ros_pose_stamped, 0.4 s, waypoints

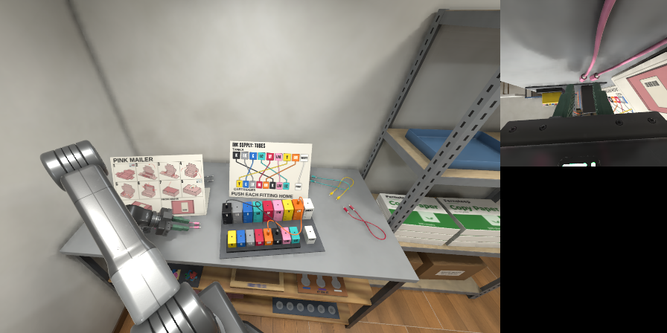R 490 -143 36, -36 -76 -54, 90 -43 0, 28. Base. Head -38 39. Camera -99 -52 792, 62 -48 -62, -61 -79 0
pose: {position: {x: 0.4904, y: -0.1433, z: 0.0356}, orientation: {x: 0.741, y: 0.469, z: -0.406, w: 0.258}}
gripper: {position: 0.0279}
base: {forward: 0.0000, left: 0.0000, turn_left: 0.000}
head: {pan: -0.656, tilt: 0.672}

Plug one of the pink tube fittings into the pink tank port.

pose: {position: {x: 0.4763, y: -0.1722, z: 0.0156}, orientation: {x: 0.743, y: 0.466, z: -0.408, w: 0.256}}
base: {forward: -0.0001, left: 0.0000, turn_left: 0.000}
